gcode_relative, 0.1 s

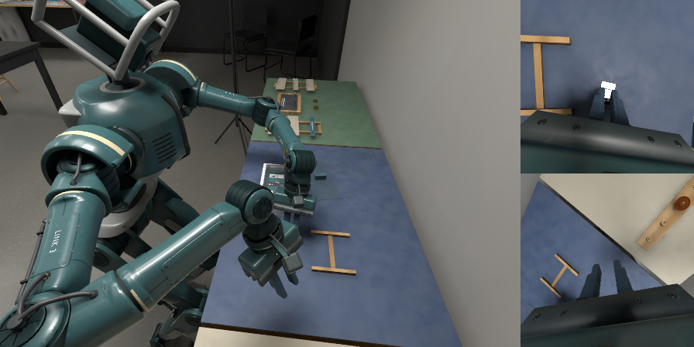R 449 -320 134, 34 -8 -94, -61 -78 -15, 24. L 453 -98 22, -7 -35 -93, -98 21 0, 11. Base. Camera 433 -629 645, -9 78 -62, 99 12 0

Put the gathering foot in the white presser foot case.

T2 G91 G1 X0.0 Y0.0 Z6.1 A0.0 B0.0 C0.0 S0.0
